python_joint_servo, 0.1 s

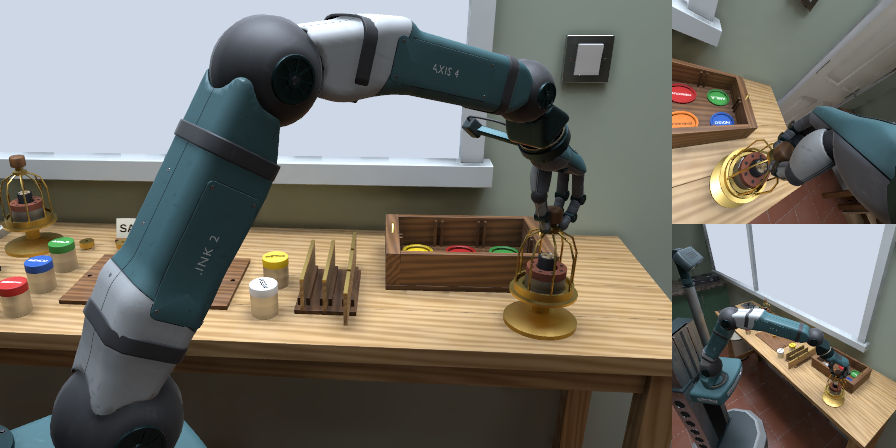R joints 1 24 81 37 0, 699 -1 168, 2 0 -100, 100 -3 2, 15, tips 15 31 123, 24 61 125, 6 61 124. Torso joints 492. Camera -56 -495 516, 55 74 -38, 80 -60 -1
arm.servo_j([0.025, 0.421, 1.415, 0.646, 0.001])
arm.gripper.move(0.015)
arm.move_thumb(0.015, 0.031, 0.123)
arm.move_index(0.024, 0.061, 0.125)
arm.move_middle(0.006, 0.061, 0.124)
torso.move(0.492)

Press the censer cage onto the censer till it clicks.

arm.servo_j([0.025, 0.443, 1.432, 0.626, 0.000])
arm.gripper.move(0.000)
arm.move_thumb(0.016, 0.043, 0.120)
arm.move_index(0.022, 0.055, 0.123)
arm.move_middle(0.005, 0.056, 0.122)
torso.move(0.491)
